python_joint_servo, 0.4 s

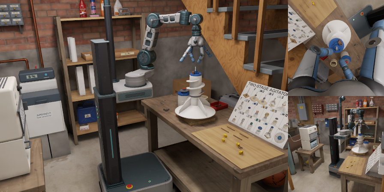R joints -39 86 9 89 -1 82 -146, 443 -159 409, 1 0 -100, -19 98 -1, 32, tips 0 -25 157, 124 0 138, 0 26 157, -124 0 138. Torso joints 595. Base. Camera -402 -1599 712, 29 90 -31, 95 -32 -5
arm.servo_j([-0.688, 1.499, 0.157, 1.547, -0.022, 1.429, -2.550])
arm.gripper.move(0.032)
arm.move_thumb(0.000, -0.025, 0.157)
arm.move_index(0.124, 0.000, 0.138)
arm.move_middle(0.000, 0.026, 0.157)
arm.move_ring(-0.124, 0.000, 0.138)
torso.move(0.595)
base.move(0.000, 0.000, 0.000)

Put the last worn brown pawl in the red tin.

arm.servo_j([-0.692, 1.570, 0.135, 1.640, 0.005, 1.369, -2.708])
arm.move_thumb(0.000, -0.026, 0.157)
arm.move_middle(0.000, 0.026, 0.158)
